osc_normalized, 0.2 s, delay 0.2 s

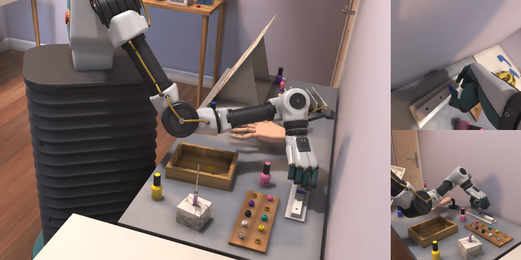R 471 -506 44, 0 -2 -100, -9 -100 2, 10, tips 17 29 106, 17 65 108, 6 44 74, -10 40 66, -21 39 60. Camera -132 -1349 761, 28 82 -50, 96 -28 7

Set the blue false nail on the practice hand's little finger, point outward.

[0.018, -0.006, -0.062, 0.012, 0.004, 0.000, 0.79, 0.000, 0.000, 0.000, 0.000, 0.000, 0.000, 0.000, 0.000, 0.000, 0.000, 0.000, 0.000, 0.000, 0.000, 0.000]
